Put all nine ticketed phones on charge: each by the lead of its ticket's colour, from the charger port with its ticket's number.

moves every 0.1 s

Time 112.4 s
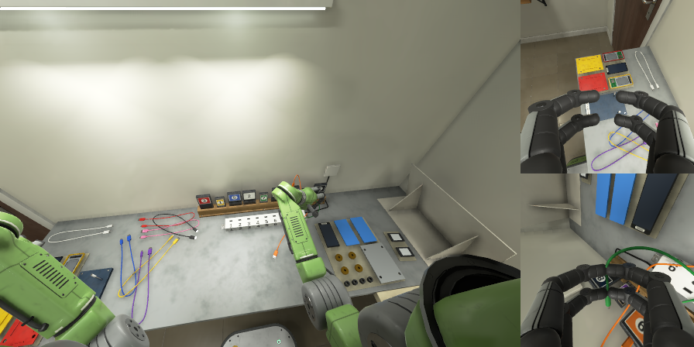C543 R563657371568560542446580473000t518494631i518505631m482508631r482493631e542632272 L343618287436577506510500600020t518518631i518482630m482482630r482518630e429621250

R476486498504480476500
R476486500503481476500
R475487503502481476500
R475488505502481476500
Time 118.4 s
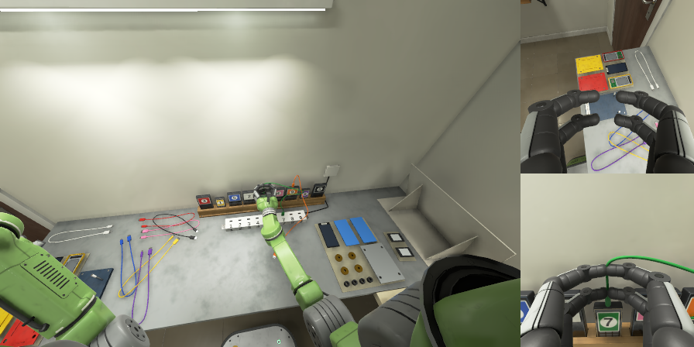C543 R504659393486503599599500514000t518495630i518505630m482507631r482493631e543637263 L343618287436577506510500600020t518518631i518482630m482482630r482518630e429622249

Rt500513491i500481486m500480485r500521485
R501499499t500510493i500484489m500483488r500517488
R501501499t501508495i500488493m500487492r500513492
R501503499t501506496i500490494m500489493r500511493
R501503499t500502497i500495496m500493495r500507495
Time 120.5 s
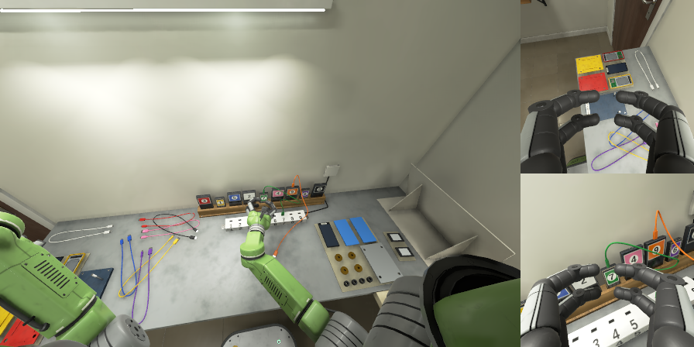C543 R502658367515525596595524479018t519483631i518517631m482516631r482483631e546628253 L343619287436577506510500600020t518518631i518482630m482482630r482518630e429622250

R483504470473513510500
R483503471472510509500e484485513
R483503472471508509500e483486514
R483503474469505508500e483488516
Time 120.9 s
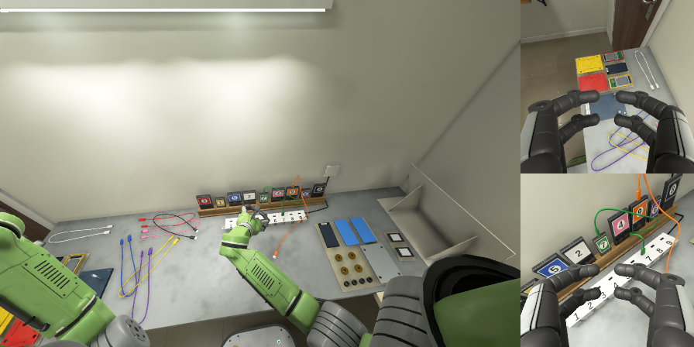C543 R495661354523560576587523456018t519483631i518517631m482516631r482483631e540622257 L343619287436577506510500600020t518518631i518482630m482482630r482518630e430622250

R484503476469503508500e483490518
R485504477469500508500e484493519
R485504477469499508500e485493520
R485504478469497509500e486492521
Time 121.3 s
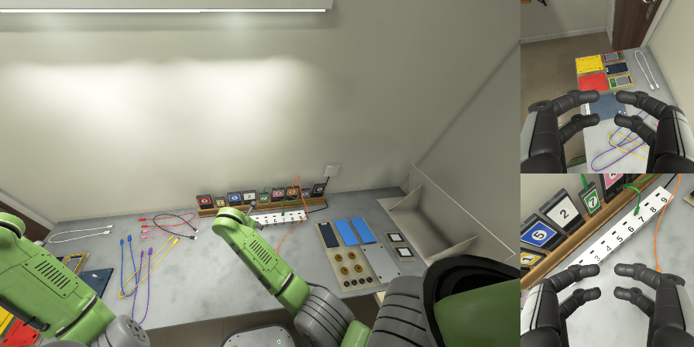C543 R488664343516589544585511448018t519483631i518517631m482516631r482483631e534619263 L343619287436577506510500600020t518518631i518482630m482482630r482518630e430622250

R486504478471496509500e488491522
R488504481474496508500e490492520
R490503484479496507500
R493502489484497506500
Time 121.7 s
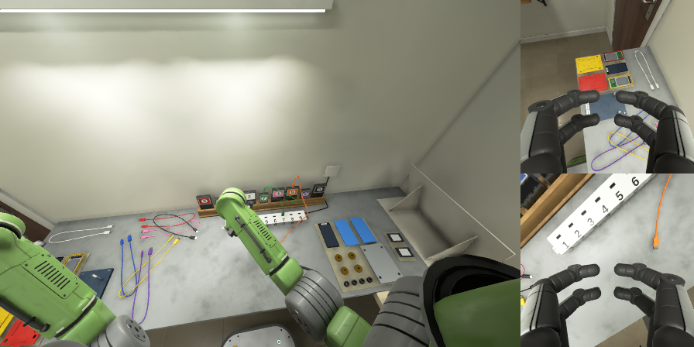C543 R482666334504599510587502451018t519483631i518517631m482516631r482483631e530616271 L343619287436577506510500600020t518518631i518482630m482482630r482518630e430622249

R496502492489498504500
R499501495494499503500
R500500497
R501499499
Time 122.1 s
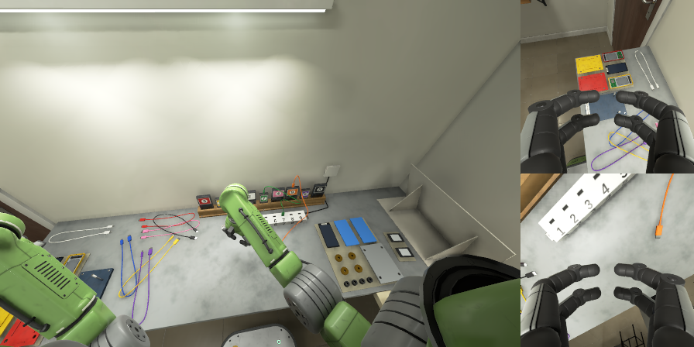C543 R481667332500600500588500453018t519483631i518517631m482516631r482483631e530614273 L343619287436577506510500600020t518518631i518482630m482482630r482518630e430622249

hold
B500499500
B500492500
B499479500
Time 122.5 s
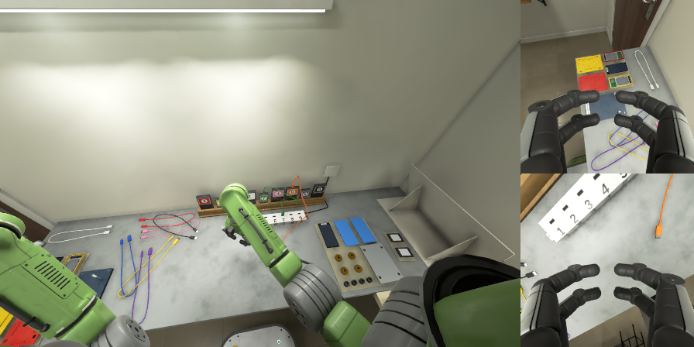C543 R481667332500600500588500453018t519483631i518517631m482516631r482483631e531614273 L343619287436577506510500600020t518518631i518482630m482482630r482518630e431622250

R503499500500500500500 B497463500
R507499500 B496450500
B496442500
B497441501
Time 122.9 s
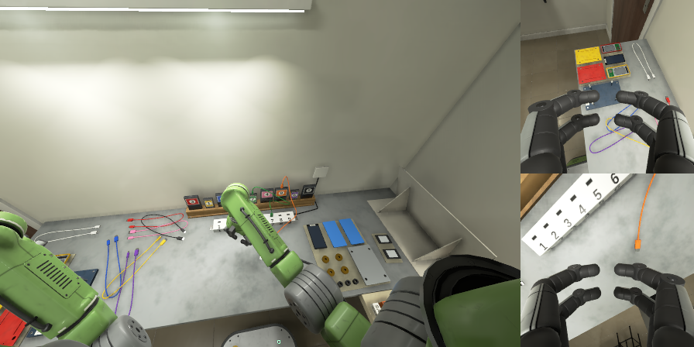C543 R483667332500600500588500453018t519483631i518517631m482516631r482483631e532614273 L344619287436577506510500600020t518518631i518482630m482482630r482518630e432622249

B497444501
B497454500
B498467500
B499483500
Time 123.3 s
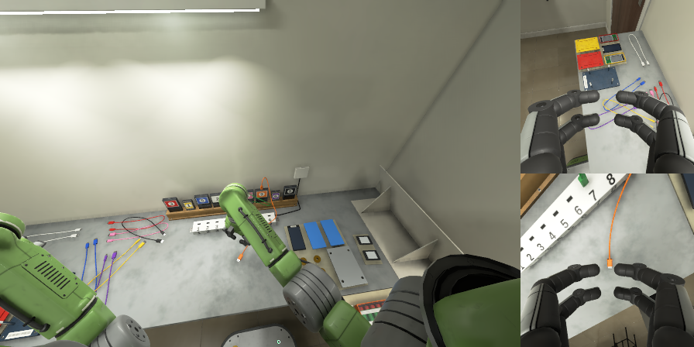C543 R479667332499600500588501453018t519483631i518517631m482516631r482483631e526614273 L342618287435576506510500600020t518518631i518482630m482482630r482518630e426622249

hold
hold
hold
hold
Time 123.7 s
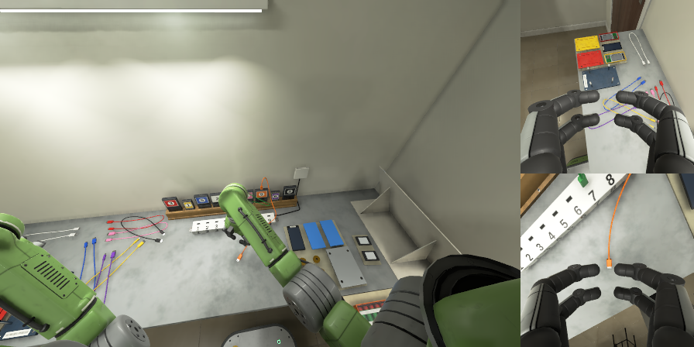C543 R481667332500600500588500453018t519483631i518517631m482516631r482483631e531614273 L343619287436577506510500600020t518518631i518482630m482482630r482518630e431622249

hold
hold
hold
hold
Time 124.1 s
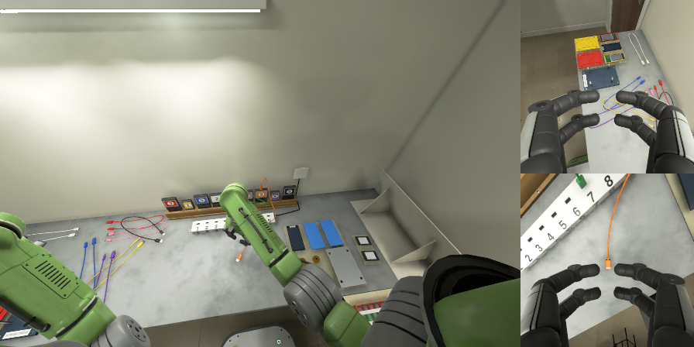C543 R481667332500600500588500453018t519483631i518517631m482516631r482483631e529614273 L343619287436576506510500600020t518518631i518482630m482482630r482518630e429622249

hold
hold
R501506500500501500500
R503514500500502499500
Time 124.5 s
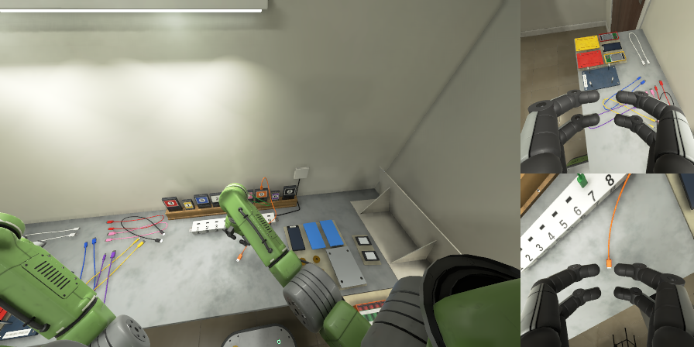C543 R481668332500600500588500452018t519483631i518517631m482516631r482483631e530615273 L343619287436577506510500600020t518518631i518482630m482482630r482518630e430622249

R505524501501503498500
R504530502501503498500
R504531502
R503526502500500501500
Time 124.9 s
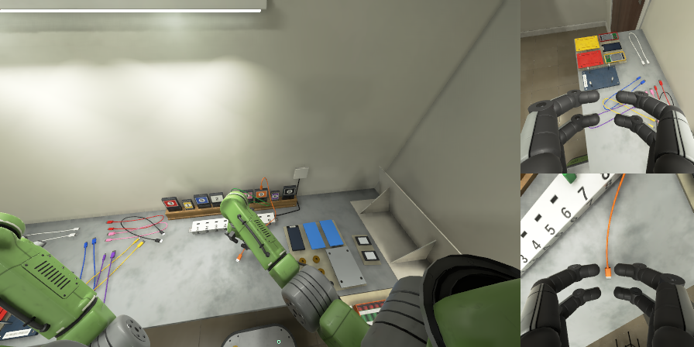C543 R482678333503600500586498449018t519483631i518517631m482516631r482483631e529619273 L343619287436577506510500600020t518518631i518482630m482482630r482518630e430622249

R503518501500498502500
R502510500500496502500
R502504499
hold
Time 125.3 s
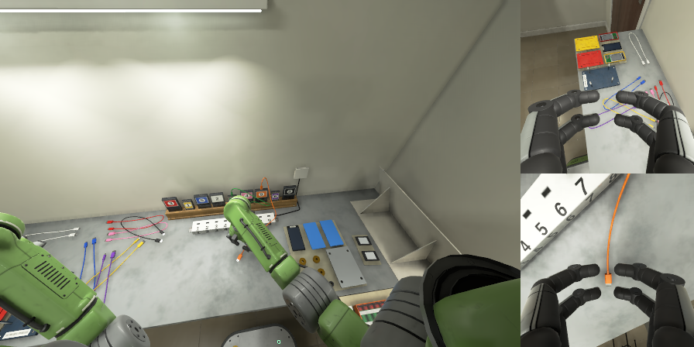C543 R482684334501600500588499452018t519483631i518517631m482516631r482483631e530622273 L343619287436577506510500600020t518518631i518482630m482482630r482518630e430622249

hold
hold
R501506499500500501500
R500514498500499501500
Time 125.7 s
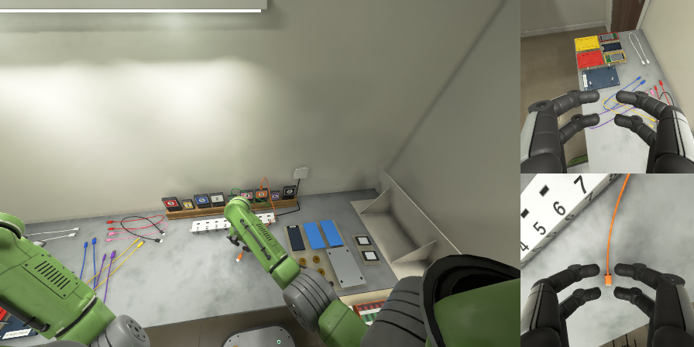C543 R482686334500600500588500452018t519483631i518517631m482516631r482483631e530622273 L343619287436577506510500600020t518518631i518482630m482482630r482518630e430622249

R500520497500498500500
R500521497501498500500
R500519498501498501500
R500517499
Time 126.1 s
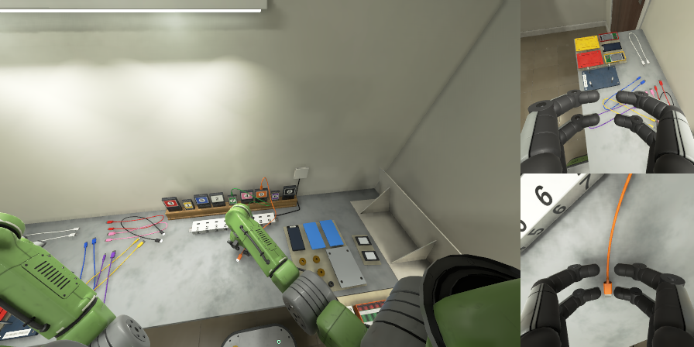C543 R482695333500600500589500455018t519483631i518517631m482516631r482483631e530625273 L343619287436577506510500600020t518518631i518482630m482482630r482518630e430622249

R501515499
R502515499500500500500
R501512499
R501509500
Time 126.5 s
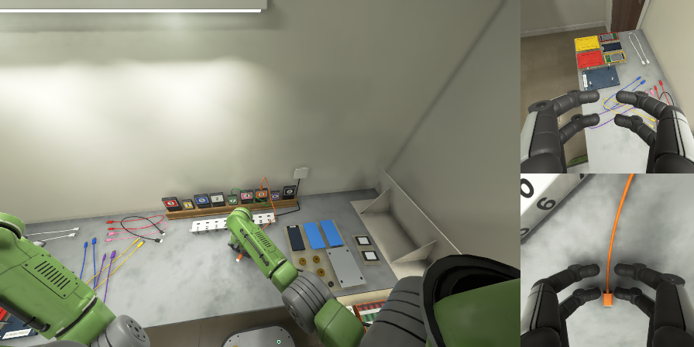C543 R482700333500600500589500455018t519483631i518517631m482516631r482483631e530627273 L343619287436577506510500600020t518518631i518482630m482482630r482518630e430622249

R501506499
R501505499
hold
Rm500501500
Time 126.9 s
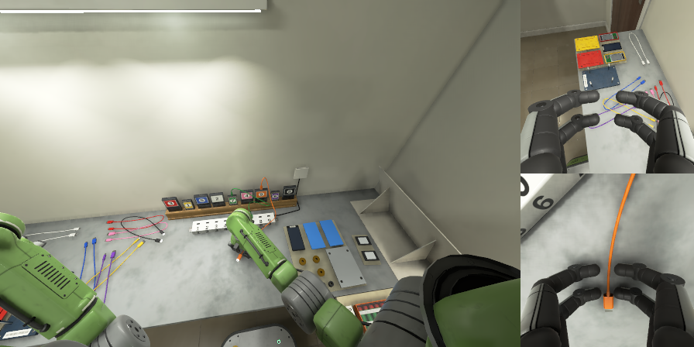C543 R482702333500600500589500455017t519484631i518517630m482516631r482484631e530628274 L343619287436577506510500600020t518518631i518482630m482482630r482518630e430622250

Rt500499500
Rt500503500i500497500m500497500r500503500
Rt500505500i500495500m500495500r500505500
hold
Rt500503500i500495500m500496500r500505500
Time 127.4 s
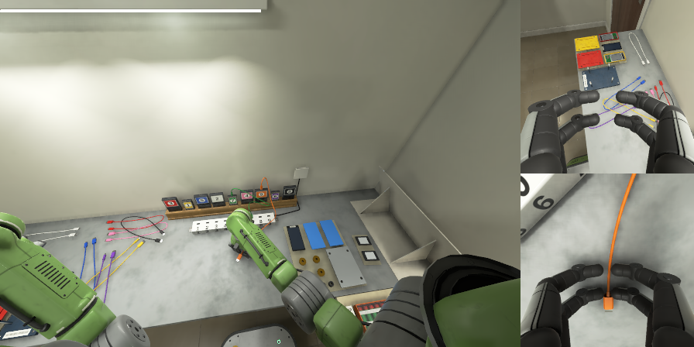C543 R482702333500600500589500455008t519488630i518512630m482512630r482488630e530628274 L343619287436577506510500600020t518518631i518482630m482482630r482518630e430622249

Rt500503501i500496501m500496501r500504501
Ri500496501m500496501r500504501
Rt500503500i500496500m500496500r500504500
Rt500504500i500495500m500495500r500505500
Rt500504500i500495500m500501500r500500499
